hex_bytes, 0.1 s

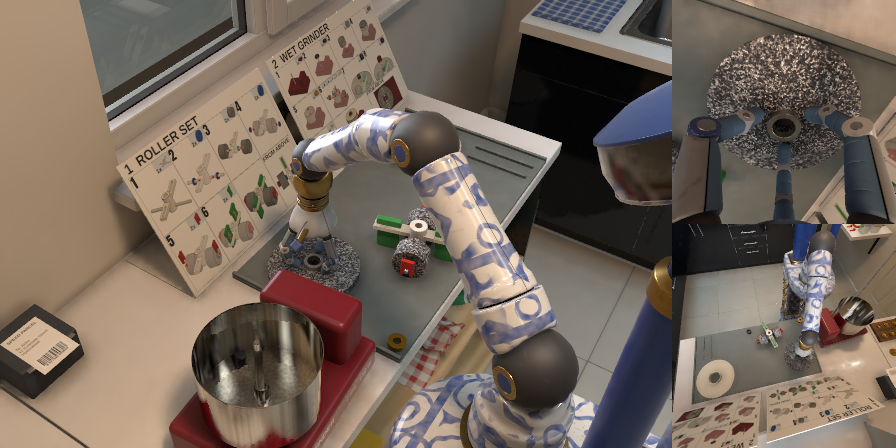R -36 1060 1054, 0 100 -1, -67 0 74, 54, tips 0 -35 146, 30 18 147, -30 17 146. Base. Camera 1961, 1 67 74, 100 -1 0

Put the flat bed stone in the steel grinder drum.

7FF8008068008008009E9800800800800800800800800800800800800
